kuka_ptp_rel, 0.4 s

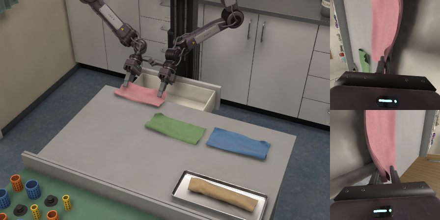R joints 61 21 -139 94 26 -70 21, 430 -80 861, 77 0 -64, 64 -1 77, 28. L joints -12 19 -49 92 40 -27 -70, 426 98 853, 77 0 -63, -63 0 -77, 4. Torso joints 905. Base. Camera 1916 819 2069, -71 -33 -62, -41 91 -1

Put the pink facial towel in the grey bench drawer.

R: PTP_REL {A1 -0.31, A2 -0.25, A3 -0.24, A4 -0.33, A5 0.23, A6 -0.01, A7 0.12}
R: GRIP(10.7)
L: GRIP(0.0)
